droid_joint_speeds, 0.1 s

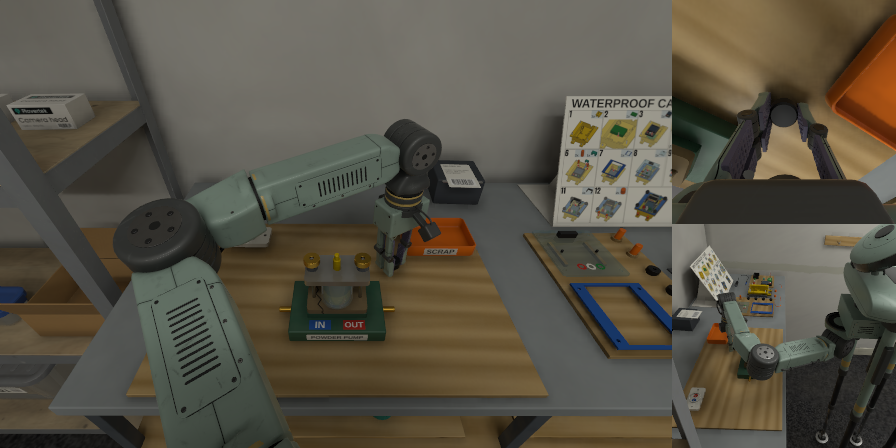R joints -39 98 81 104 80 97 82, 698 -116 895, 0 0 -100, 52 -85 0, 29. Torso joints 616. Base. Head 0 39. Camera 241 0 1357, 78 0 -63, 0 -100 0

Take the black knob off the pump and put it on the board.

[0.00, 0.00, -0.01, 0.00, 0.00, 0.00, 0.00, 0.62, 0.000, 0.000, 0.000, 0.00, 0.00, 0.00]
